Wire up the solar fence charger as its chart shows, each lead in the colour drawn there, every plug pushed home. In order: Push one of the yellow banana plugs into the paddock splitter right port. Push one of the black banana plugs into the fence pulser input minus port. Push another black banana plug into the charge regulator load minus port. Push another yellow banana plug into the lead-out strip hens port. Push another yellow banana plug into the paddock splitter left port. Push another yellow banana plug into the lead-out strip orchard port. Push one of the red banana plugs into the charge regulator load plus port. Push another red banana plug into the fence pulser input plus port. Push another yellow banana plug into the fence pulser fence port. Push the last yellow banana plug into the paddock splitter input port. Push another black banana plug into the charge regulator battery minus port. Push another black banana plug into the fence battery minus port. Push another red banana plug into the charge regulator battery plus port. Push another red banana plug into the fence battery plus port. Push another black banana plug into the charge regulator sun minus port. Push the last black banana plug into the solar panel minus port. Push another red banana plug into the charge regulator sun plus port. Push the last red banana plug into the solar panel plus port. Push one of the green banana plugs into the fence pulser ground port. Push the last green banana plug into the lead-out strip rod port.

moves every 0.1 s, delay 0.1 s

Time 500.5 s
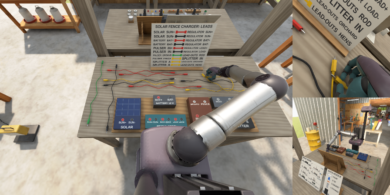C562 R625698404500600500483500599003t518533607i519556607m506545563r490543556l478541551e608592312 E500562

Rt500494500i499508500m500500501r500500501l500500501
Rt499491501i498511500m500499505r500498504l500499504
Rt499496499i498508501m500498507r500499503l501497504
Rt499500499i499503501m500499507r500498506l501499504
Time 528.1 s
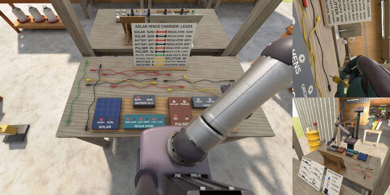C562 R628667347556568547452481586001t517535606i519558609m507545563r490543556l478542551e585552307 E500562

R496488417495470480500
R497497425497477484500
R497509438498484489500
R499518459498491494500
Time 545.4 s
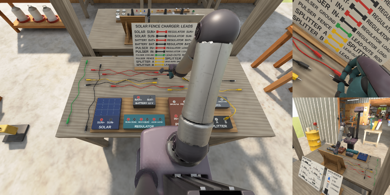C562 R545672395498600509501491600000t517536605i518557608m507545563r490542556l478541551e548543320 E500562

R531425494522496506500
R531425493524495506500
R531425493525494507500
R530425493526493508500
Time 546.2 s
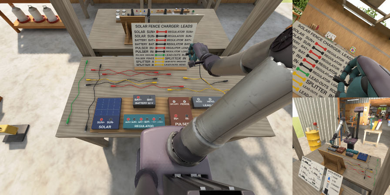C562 R565621394480580557494441580000t517536605i518557608m507545563r490543556l478542551e562530286 E500562

R531424497505490508500
R531424497501491507500
R531423498497492505500
R530423498495493504500
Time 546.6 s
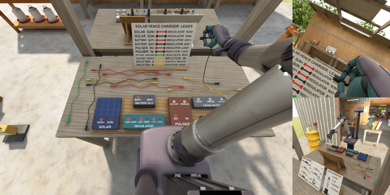C562 R575595393467574559491435576000t518536605i518557608m507545563r490543556l478542551e558528280 E500562

R531423498494494504500
R529423498494495503500
R528429498495497503500t503520487i506478481
R524437498496497502500
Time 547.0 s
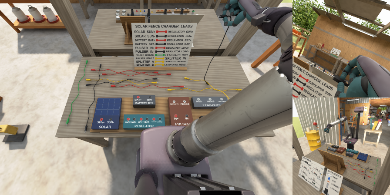C562 R585569393460576551487440579000t518536605i518557608m507545563r490543556l478542551e557528280 E500562

R518453498
R512468498499499501500
R506482498
hold
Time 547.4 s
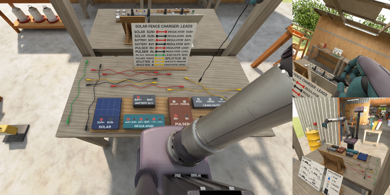C562 R591553392458577548487442581000t518536605i518557608m507545563r490543556l478542551e560529282 E500562

hold
hold
hold
hold
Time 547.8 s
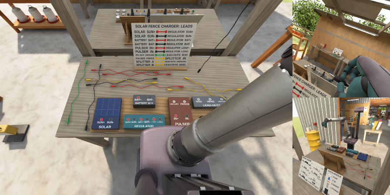C562 R591552392458577548487442580000t518536605i518557608m507545563r490543556l478542551e560529282 E500562

hold
R498499498
hold
hold
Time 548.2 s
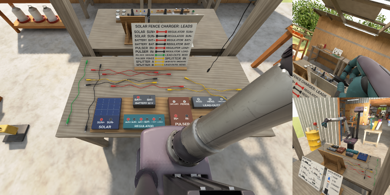C562 R591552392458577548487442580000t518536605i518557608m507545563r490543556l478542551e560529282 E500562

hold
hold
Rt502520488i506478480
hold
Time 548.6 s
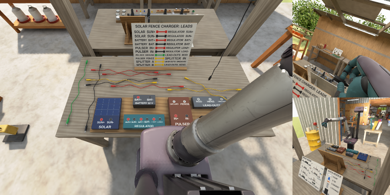C562 R591552392458577548487442580000t518536605i518557608m507545563r490543556l478542551e560529282 E500562

hold
hold
hold
hold
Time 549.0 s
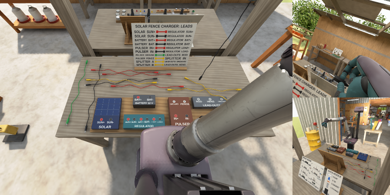C562 R591552392458577548487442580000t518536605i518557608m507545563r490543556l478542551e560529282 E500562

hold
hold
hold
hold
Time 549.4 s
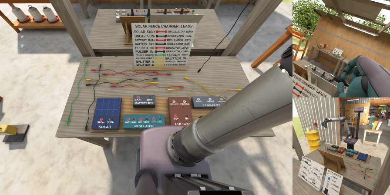C562 R591552392458577548487442580000t518536605i518557608m507545563r490543556l478542551e560529282 E500562

hold
hold
hold
hold
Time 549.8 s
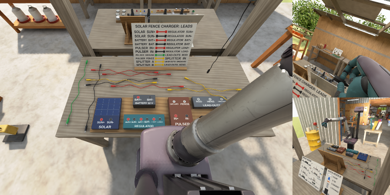C562 R591552392458577548487442580000t518536605i518557608m507545563r490543556l478542551e560529282 E500562

hold
hold
Rt502519489i506478479
hold
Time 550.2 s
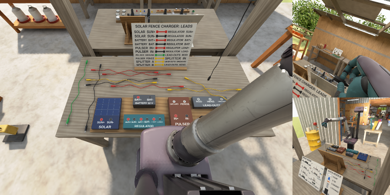C562 R591552392458577548487442580000t518536605i518557608m507545563r490543556l478542551e560529282 E500562

hold
hold
R499504498
R498509496
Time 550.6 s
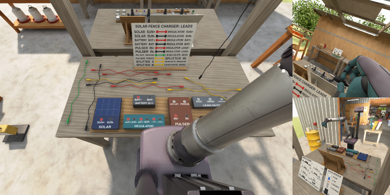C562 R591552392458577548487442580000t518536605i518557608m507545563r490543556l478542551e560529282 E500562

R497519494
R496528491
R495538489
R494543487
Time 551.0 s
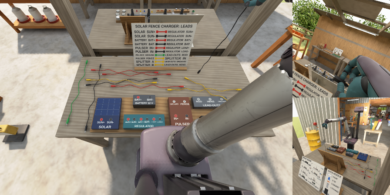C562 R590559390458576548487442580000t518536605i518557608m507545563r490543556l478542551e558528280 E500562

R494540488
R495532490
R497519493
hold
